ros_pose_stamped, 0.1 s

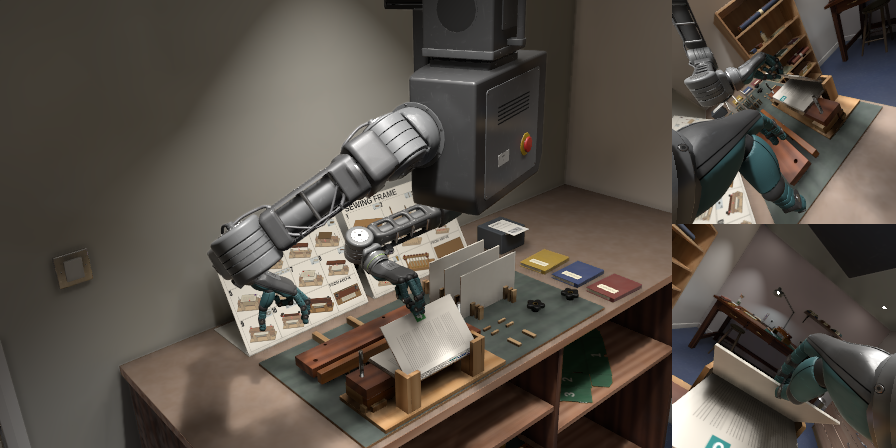R 121 42 201, -50 15 -85, -82 23 52, 0, tips 14 40 125, 23 53 126, 6 54 125, -10 43 56. L 361 246 200, 0 0 -100, 58 81 0, 86, tips 15 4 124, 24 -97 125, 6 -97 125, -10 -40 66. Base. Camera -661 1316 1059, 57 -72 -39, -80 -60 -6
right_pose: {position: {x: 0.1213, y: 0.0423, z: 0.2009}, orientation: {x: 0.581, y: -0.767, z: -0.219, w: 0.163}}
right_gripper: {position: 0.0000}
right_thumb: {thumb_x: 0.0145, thumb_y: 0.0397, thumb_z: 0.1248}
right_index: {index_x: 0.0234, index_y: 0.0534, index_z: 0.1257}
right_middle: {middle_x: 0.0057, middle_y: 0.0538, middle_z: 0.1246}
right_ring: {ring_x: -0.0099, ring_y: 0.0429, ring_z: 0.0558}
left_pose: {position: {x: 0.3614, y: 0.2457, z: 0.2001}, orientation: {x: 0.306, y: 0.952, z: -0.001, w: 0.000}}
left_gripper: {position: 0.0863}
left_thumb: {thumb_x: 0.0150, thumb_y: 0.0040, thumb_z: 0.1240}
left_index: {index_x: 0.0242, index_y: -0.0973, index_z: 0.1254}
left_middle: {middle_x: 0.0063, middle_y: -0.0975, middle_z: 0.1253}
left_ring: {ring_x: -0.0100, ring_y: -0.0403, ring_z: 0.0663}
base: {forward: 0.0000, left: 0.0000, turn_left: 0.000}

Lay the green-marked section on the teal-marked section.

right_pose: {position: {x: 0.1446, y: 0.0353, z: 0.1708}, orientation: {x: 0.575, y: -0.754, z: -0.253, w: 0.192}}
right_thumb: {thumb_x: 0.0173, thumb_y: 0.0584, thumb_z: 0.1177}
right_index: {index_x: 0.0210, index_y: 0.0429, index_z: 0.1217}
right_middle: {middle_x: 0.0056, middle_y: 0.0475, middle_z: 0.1219}
right_ring: {ring_x: -0.0099, ring_y: 0.0430, ring_z: 0.0557}
left_pose: {position: {x: 0.3613, y: 0.2459, z: 0.2003}, orientation: {x: 0.306, y: 0.952, z: -0.002, w: 0.000}}
left_thumb: {thumb_x: 0.0148, thumb_y: 0.0040, thumb_z: 0.1239}
left_index: {index_x: 0.0238, index_y: -0.0973, index_z: 0.1253}
left_middle: {middle_x: 0.0057, middle_y: -0.0972, middle_z: 0.1253}
left_ring: {ring_x: -0.0100, ring_y: -0.0403, ring_z: 0.0665}
base: {forward: 0.0001, left: 0.0001, turn_left: 0.000}
